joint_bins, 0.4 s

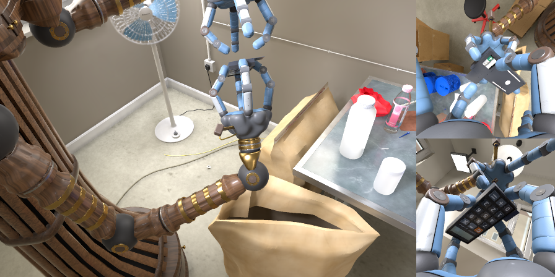R joints 2 14 -8 100 141 -68 10, 622 -21 500, 0 62 79, 100 0 0, 55, tips 0 -39 177, 58 1 178, 0 36 179, -96 1 180. L joints 37 92 -63 106 109 -83 74, 627 -16 555, 2 -55 -83, -100 -1 -1, 56, tips 0 38 169, 146 0 157, 0 -38 168, -146 0 157. Torso joints 349. Camera 534 -713 933, -2 72 -69, 99 -7 -11

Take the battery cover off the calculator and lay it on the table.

128 128 128 128 128 128 128 52 128 128 128 128 128 128 128 128 128 128 128 128 123 119 129 113 134 126 114 62 128 126 125 128 128 129 128 130 125 128 128 128 128
